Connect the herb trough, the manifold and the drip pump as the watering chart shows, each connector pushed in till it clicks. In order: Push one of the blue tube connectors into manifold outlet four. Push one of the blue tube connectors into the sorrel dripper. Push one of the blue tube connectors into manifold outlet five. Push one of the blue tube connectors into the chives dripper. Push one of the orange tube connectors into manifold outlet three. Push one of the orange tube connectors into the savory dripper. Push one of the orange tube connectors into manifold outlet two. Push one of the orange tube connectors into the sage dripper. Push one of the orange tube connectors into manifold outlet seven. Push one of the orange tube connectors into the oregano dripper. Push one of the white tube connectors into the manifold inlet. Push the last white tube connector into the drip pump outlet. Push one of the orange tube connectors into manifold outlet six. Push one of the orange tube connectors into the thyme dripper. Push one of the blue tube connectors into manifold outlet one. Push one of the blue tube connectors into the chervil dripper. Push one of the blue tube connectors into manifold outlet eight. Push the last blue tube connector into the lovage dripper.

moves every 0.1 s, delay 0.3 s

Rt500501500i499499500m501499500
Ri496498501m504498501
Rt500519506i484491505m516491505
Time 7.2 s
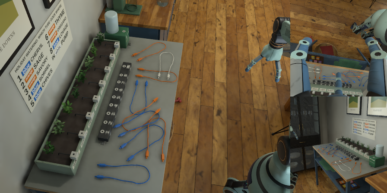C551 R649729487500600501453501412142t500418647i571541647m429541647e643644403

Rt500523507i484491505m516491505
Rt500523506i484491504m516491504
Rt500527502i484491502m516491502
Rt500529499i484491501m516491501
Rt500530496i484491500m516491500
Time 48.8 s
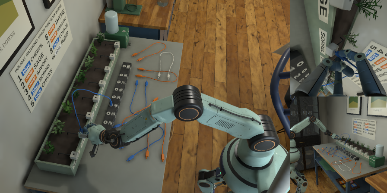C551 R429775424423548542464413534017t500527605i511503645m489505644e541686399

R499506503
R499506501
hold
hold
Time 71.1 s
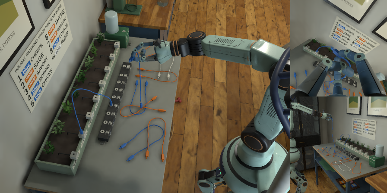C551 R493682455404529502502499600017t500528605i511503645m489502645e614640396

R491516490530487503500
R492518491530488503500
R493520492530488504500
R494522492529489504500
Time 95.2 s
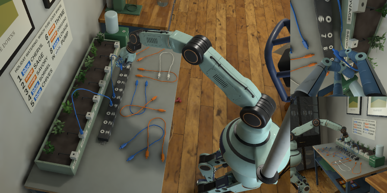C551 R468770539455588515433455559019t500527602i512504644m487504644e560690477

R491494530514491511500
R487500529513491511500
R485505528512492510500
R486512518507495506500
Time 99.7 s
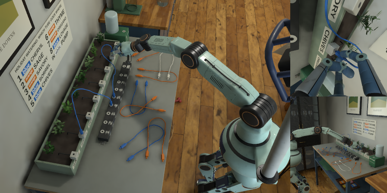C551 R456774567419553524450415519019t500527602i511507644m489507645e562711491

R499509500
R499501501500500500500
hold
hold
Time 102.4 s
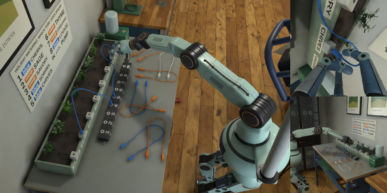C551 R454771567419554524450416519027t500526609i517510646m484510646e561713491

hold
Rt500501497i489493496m511493496
Ri487492493m513492493
Ri487492492m513492492
Ri487493491m513493491
Ri487494491m514494491
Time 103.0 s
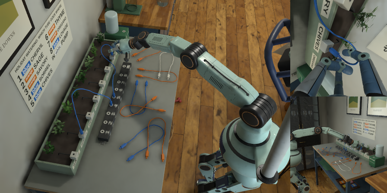C551 R454770567419554524450416519024t500526608i515509645m485509646e561712491

Ri486496491m514496491
Rt500500497
hold
hold
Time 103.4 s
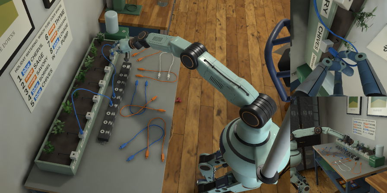C551 R454770567419554524450416519014t500527606i509503641m491503642e561712491

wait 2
R499502500
R499504500
R499508500
R499511500
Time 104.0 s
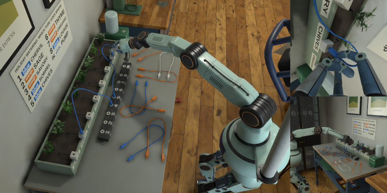C551 R454770567419554524450416519014t500527603i508502641m491502641e561712491

R500514500499500499500
R500517500
R499519500t500499499
R499518500
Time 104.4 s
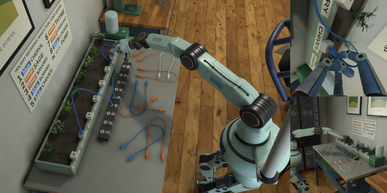C551 R454770568419553525450415518014t500527603i508504641m491504641e561714491

R500516499
R499514499
R499505500t500501501
R499497500
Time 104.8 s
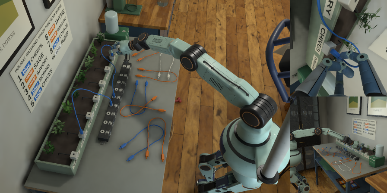C551 R454773568419553525450415519018t500526602i509509641m492509641e561716492

R499497500
R500499499
hold
hold
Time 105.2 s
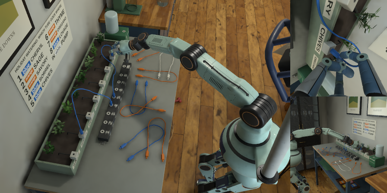C551 R453772568419554524450416519016t500527603i509506641m492507641e561715491

Rt500498502i504503500m497502500
Ri506504499m494504499
Ri506504499m494504499
Rt500500501i507503499m493503499
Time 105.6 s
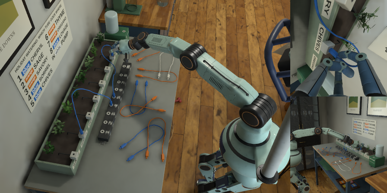C551 R453771567419554524449416519014t500527603i508503641m491504641e561714491

Ri509505502m491505501
Rt500500501i513508505m488507504
Rt500500502i513509505m486509505
Ri514509504m486509504
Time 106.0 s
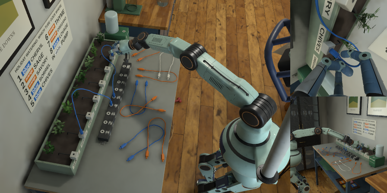C551 R454772567419554524449416519022t500525605i514507640m485508640e561714491

Rt500500503i514509503m486509503
hold
hold
hold
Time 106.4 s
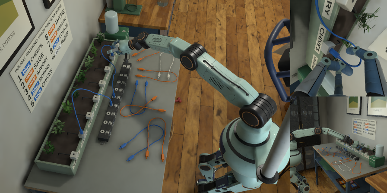C551 R453772567419554524449416519045t500526607i529516645m471517645e561714491

R507493498
R516487494500499499500
R525485484502496492500
R530490474504493484500
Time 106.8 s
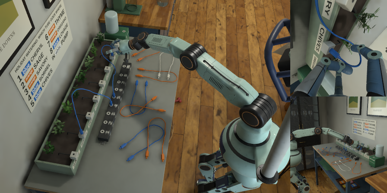C551 R453772567419554524449416519060t500526609i538522647m461522646e561714491

R528497469505490480500
R524504468505489478500
R521508469505489477500
R521509468505489475500
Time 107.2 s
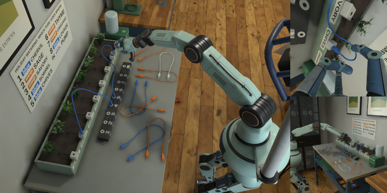C551 R463767561425562522439422514061t500526609i539522647m461523646e565697487

R522510466506488474500
R523510464507487473500
R524511462507487471500
R525512460507486469500
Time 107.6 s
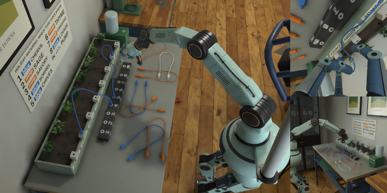C551 R474770547445582517416445496061t500526609i539522647m461523646e565686479

R525513459508486469500
R525512459508486469500
R526513459508486469500
R526514459508486469500
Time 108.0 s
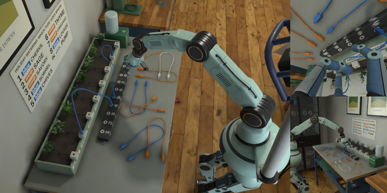C551 R485775530479596519405484474061t500526609i539522647m461523646e562681470

R526514459508485469500
R525516460508486469500
R524524464508488472500
R521532472506490477500
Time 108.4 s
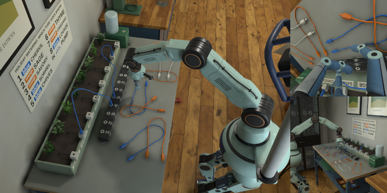C551 R498781513517594530416529455061t500526609i539522647m461523646e555682459

R514530485504493486500
R506522496
R502512500
hold
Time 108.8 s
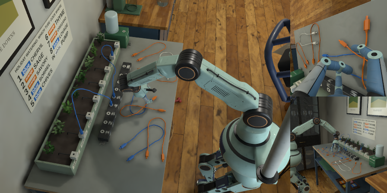C551 R509791498545578545444563446061t500526609i539522647m461523646e547690449

hold
R500500500
Ri491494500m510494500
Ri493496502m507496502
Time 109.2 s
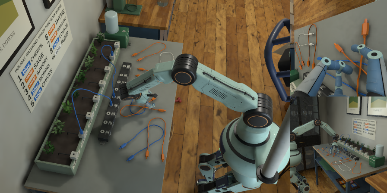C551 R511796497547575547448566446061t500526609i539522647m461523646e545693449

Ri493496502m507496502
Ri492496501m507496501
Ri491495500m509495500
Ri490494499m510494499
Ri490494499m510494499
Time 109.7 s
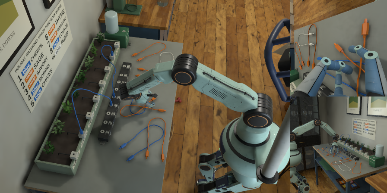C551 R511796497547575547448566446051t500526609i532519648m468519648e545693449

Ri490494498m510494498
Ri493496499m507496499
hold
hold
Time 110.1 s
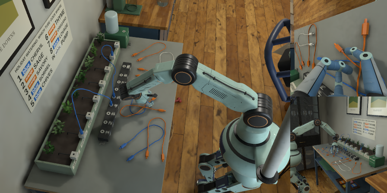C551 R511796497547575547448566446034t500526609i522513648m478513648e545693449

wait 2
R501501501
R502502502500501500500
R503503503
R503504503500501499500
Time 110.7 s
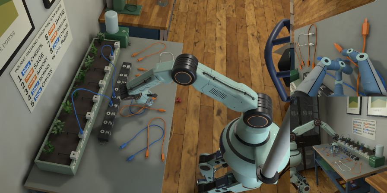C551 R511796497547575547448566446024t500526609i515509647m485509647e545693449

R504504503
R504503503501501499500
R504503504
R503503504500501500500
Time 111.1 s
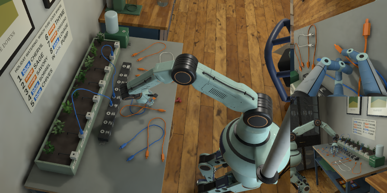C551 R512798498548575546448566447024t500526609i515509647m485509647e545694450

R503503503500501500500
R503503503501501500500
R504503503
R504503503500501499500
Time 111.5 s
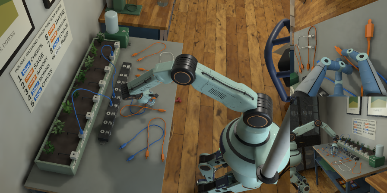C551 R513799500549574546448567448024t500526609i515509647m485509647e544695451

R503503503
R502504502
R501504501
R500503500
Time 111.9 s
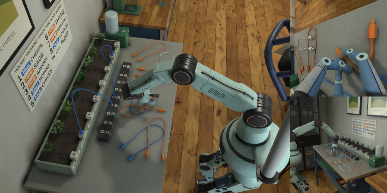C551 R515800501550573546447568449024t500526609i515509647m485509647e544696452

R500503500
R500504500
R500504500
R500503500
